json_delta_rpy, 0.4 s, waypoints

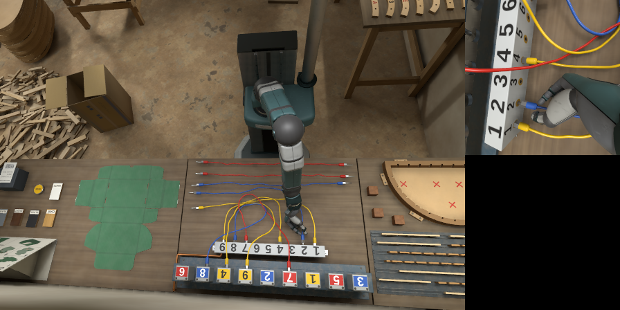R 585 145 35, 70 59 -39, 0 -55 -83, 9, tips 15 29 124, 15 64 125, 7 43 70. Base. Camera 755 30 1388, -37 -14 -92, -5 99 -14

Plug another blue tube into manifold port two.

{"arm": {"position": {"x": -3.2, "y": 0.1, "z": 0.2}, "rotation": {"roll": 1.5, "pitch": -0.9, "yaw": -1.5}, "thumb": {"thumb_x": 0.1, "thumb_y": -0.3, "thumb_z": 0.5}, "index": {"index_x": -0.1, "index_y": -0.1, "index_z": 0.0}, "middle": {"middle_x": -0.4, "middle_y": 0.3, "middle_z": 2.7}}, "base": {"forward": 0.1, "left": 0.0, "turn_left": 0.0}}
